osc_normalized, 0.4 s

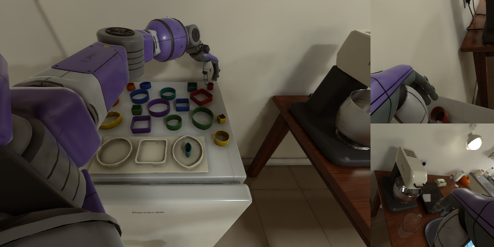R 468 -201 426, 0 0 -100, 100 0 0, 96, tips 15 -12 123, 21 106 124, 4 106 125, -13 107 122. L 663 478 47, 1 -18 -98, -100 -8 0, 36, tips 14 -21 125, 24 -72 125, 6 -72 125, -10 -40 66. Base. Head 50 45. Camera 157 62 403, 46 54 -70, 76 -65 0

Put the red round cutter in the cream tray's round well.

[0.000, 0.000, 0.000, 0.000, 0.000, 0.000, -1.00, 0.000, 0.000, 0.000, 0.000, 0.000, 0.000, 0.000, 0.000, 0.000, 0.000, 0.000, 0.000, 0.002, 0.004, -0.150, 0.000, 0.000, 0.000, 0.51, 0.001, -0.046, 0.000, 0.000, 0.039, 0.000, 0.000, 0.033, 0.001, 0.000, 0.000, 0.000, 0.000, 0.000, 0.000, 0.000, 0.000]
